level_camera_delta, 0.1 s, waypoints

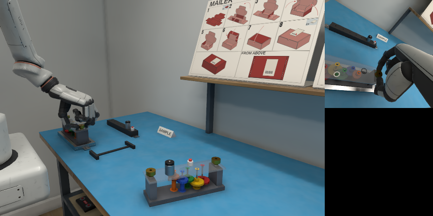R -314 288 874, 6 100 3, 95 -7 31, 5, tips 17 47 154, 30 84 157, 9 62 99, -14 58 89, -31 58 80. Base. Camera 361, 0 23 97, 100 1 0

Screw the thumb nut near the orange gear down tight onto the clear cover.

R499499502500500500496t508507497i497492496m500500500r500500500l501500500 B500500500
